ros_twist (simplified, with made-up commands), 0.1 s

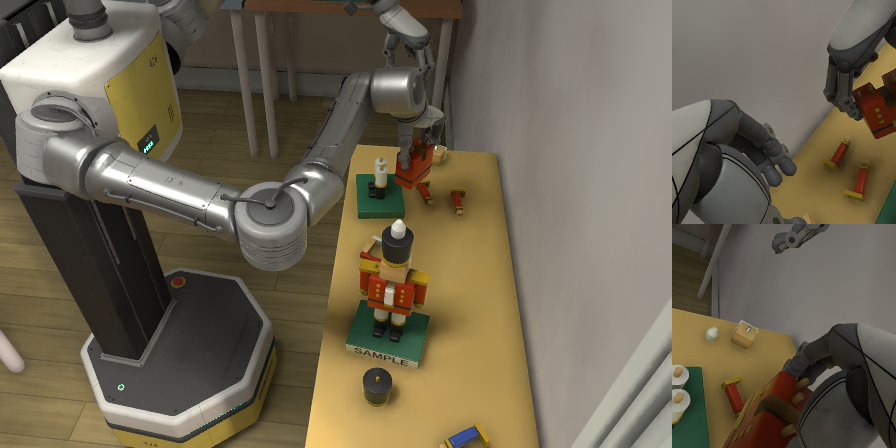R 648 113 196, 0 0 -100, 47 89 0, 73, tips 11 5 134, 26 93 135, 7 93 135, -11 46 60. L 598 289 273, 1 -2 -100, -96 29 -1, 37, tips 14 -24 134, 25 -77 135, 7 -77 135, -11 -43 71. Base. Camera 689 -835 899, -16 70 -70, 98 21 -1

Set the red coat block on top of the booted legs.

right_twist: {linear: {x: -0.072, y: 0.063, z: 0.030}, angular: {x: -0.06, y: 0.00, z: 0.75}}
right_gripper: {position: 0.058}
right_thumb: {thumb_x: 0.000, thumb_y: 0.000, thumb_z: 0.000}
right_index: {index_x: 0.000, index_y: 0.000, index_z: 0.000}
right_middle: {middle_x: 0.000, middle_y: 0.000, middle_z: 0.000}
right_ring: {ring_x: 0.000, ring_y: 0.000, ring_z: 0.000}
left_twist: {linear: {x: 0.000, y: 0.000, z: 0.000}, angular: {x: 0.00, y: 0.00, z: 0.00}}
left_gripper: {position: 0.037}
left_thumb: {thumb_x: 0.000, thumb_y: 0.000, thumb_z: 0.000}
left_index: {index_x: 0.000, index_y: 0.000, index_z: 0.000}
left_middle: {middle_x: 0.000, middle_y: 0.000, middle_z: 0.000}
left_ring: {ring_x: 0.000, ring_y: 0.000, ring_z: 0.000}
cmd_vel: {linear: {x: 0.000, y: 0.000}, angular: {z: 0.00}}
